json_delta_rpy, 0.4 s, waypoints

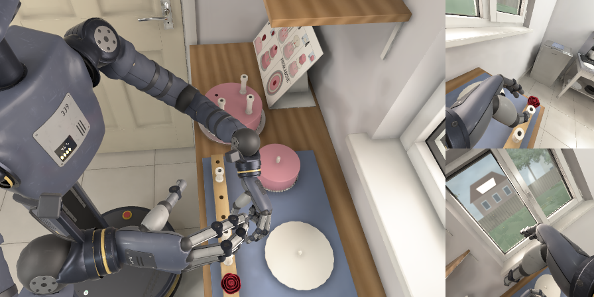R 493 -118 538, 37 91 -21, 92 -32 21, 96, tips 15 -12 123, 21 106 124, 4 106 125, -13 107 122, -28 104 102. L 533 -7 189, -24 -70 -67, -95 32 0, 40, tips 15 -19 124, 24 -74 126, 6 -74 125, -10 -40 66, -22 -39 60. Base. Camera 571 -314 980, -17 55 -82, 95 31 2

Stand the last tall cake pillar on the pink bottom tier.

{"right": {"position": {"x": -0.1, "y": 0.1, "z": 0.2}, "thumb": {"thumb_x": 0.0, "thumb_y": 0.1, "thumb_z": 0.0}}, "left": {"position": {"x": -6.9, "y": -15.4, "z": -45.5}, "rotation": {"roll": 0.5, "pitch": 0.2, "yaw": 3.0}, "thumb": {"thumb_x": 0.1, "thumb_y": 0.8, "thumb_z": 0.0}, "index": {"index_x": 0.0, "index_y": -0.6, "index_z": -0.1}, "middle": {"middle_x": 0.0, "middle_y": 0.2, "middle_z": -0.1}, "ring": {"ring_x": 0.0, "ring_y": 0.1, "ring_z": 0.0}, "little": {"little_x": 0.3, "little_y": 0.0, "little_z": 0.0}}}
